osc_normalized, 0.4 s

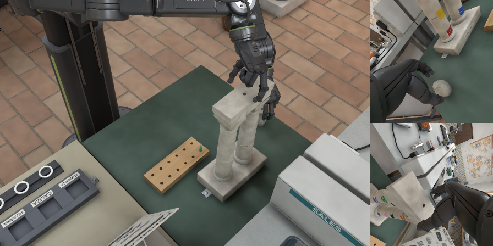R 659 -32 372, -5 -42 -90, 100 -7 -2, 73, tips 13 -2 104, 20 86 105, 5 81 105, -8 34 55, -18 33 50. L 613 193 66, 0 0 -100, -86 51 0, 56, tips 13 -5 105, 20 -73 106, 6 -74 105, -8 -34 55, -18 -33 50. Base. Camera 998 -637 1067, -42 48 -77, 76 66 0

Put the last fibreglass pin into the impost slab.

[-0.003, 0.000, 0.042, 0.000, 0.000, 0.000, -0.75, 0.000, 0.000, 0.000, 0.002, -0.026, 0.000, 0.000, 0.000, 0.000, 0.000, 0.000, 0.000, 0.000, 0.000, 0.000, 0.000, 0.000, 0.000, 0.000, 0.000, 0.000, -0.39, 0.000, 0.000, 0.000, 0.000, 0.000, 0.000, 0.000, 0.000, 0.000, 0.000, 0.000, 0.000, 0.000, 0.000, 0.000, 0.000, 0.000, 0.000]
